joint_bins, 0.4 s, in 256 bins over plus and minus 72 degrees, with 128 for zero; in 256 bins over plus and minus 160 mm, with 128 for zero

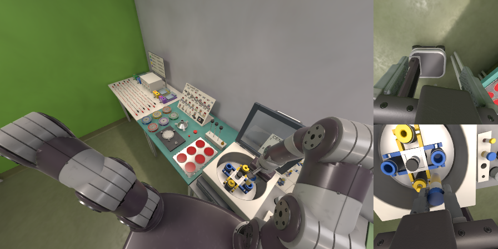R joints 11 12 25 122 -2 22 27, 337 -246 1077, -1 -1 -100, -58 -81 2, 29. L joints 82 11 32 116 0 21 -2, 102 485 1067, 0 1 -100, 98 -18 0, 94. Torso joints 856. Base. Camera 18 22 1732, 66 18 -73, 26 -97 0

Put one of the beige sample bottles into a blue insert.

108 147 123 104 129 137 147 67 128 128 128 128 128 128 128 255 128 128 128 128
